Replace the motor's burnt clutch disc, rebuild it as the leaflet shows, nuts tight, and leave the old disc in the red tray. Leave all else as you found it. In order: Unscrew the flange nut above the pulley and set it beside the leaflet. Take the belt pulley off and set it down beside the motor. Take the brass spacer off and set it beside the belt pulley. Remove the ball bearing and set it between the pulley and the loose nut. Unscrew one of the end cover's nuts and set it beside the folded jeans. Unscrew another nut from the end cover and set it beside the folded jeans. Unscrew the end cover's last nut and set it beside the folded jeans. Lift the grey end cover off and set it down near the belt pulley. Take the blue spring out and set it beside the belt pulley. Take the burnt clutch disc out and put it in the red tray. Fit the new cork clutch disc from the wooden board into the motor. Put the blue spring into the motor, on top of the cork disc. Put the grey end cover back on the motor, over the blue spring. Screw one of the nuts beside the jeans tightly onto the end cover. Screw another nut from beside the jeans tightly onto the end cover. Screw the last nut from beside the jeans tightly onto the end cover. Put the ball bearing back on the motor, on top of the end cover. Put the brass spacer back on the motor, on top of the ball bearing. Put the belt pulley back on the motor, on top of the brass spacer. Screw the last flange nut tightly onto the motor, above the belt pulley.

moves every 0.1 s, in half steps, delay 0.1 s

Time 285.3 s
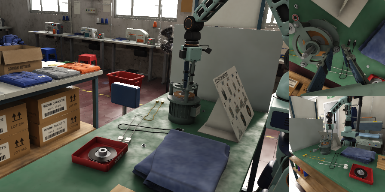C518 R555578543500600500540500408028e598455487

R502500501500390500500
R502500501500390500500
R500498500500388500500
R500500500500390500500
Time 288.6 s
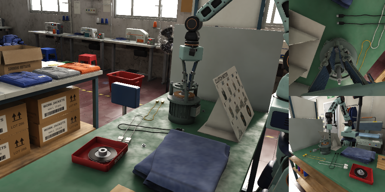C518 R555578543500600500400500494012e616453510

R498500499502608501500
R498500499502608501500
R498500499500606500500
R498502499499608502500
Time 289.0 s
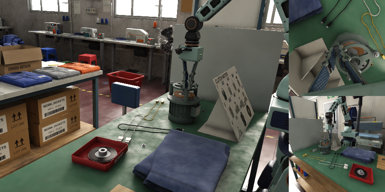C518 R556578543500600500427500568012e613452506

R498502499500608500500
R498502499500608500500
R498502499500606500500
R497502501502608501500
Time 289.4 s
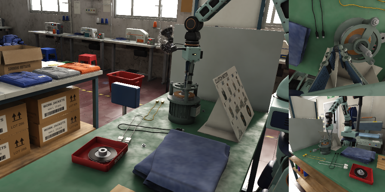C518 R556578543500600500499500600012e610452502

R497502501502606501500
R497502501500608500500
R497502501500608500500
R497502501502606501500e483502476
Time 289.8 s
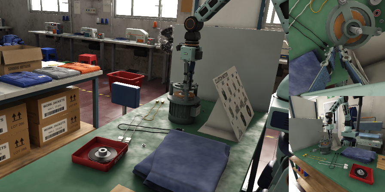C518 R556578543501600500571500570012e608452499

R497502501502608501500
R497502501500608500500
R497502501500608500500
R499502502500606500500
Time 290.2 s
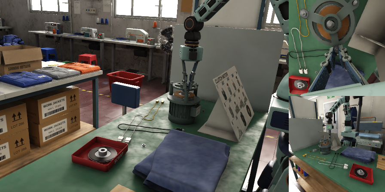C518 R555578543500600500600500497012e604453494

R500502500500606500500
R500502500500608500500
R500502500501608498500
R500502500501608498500
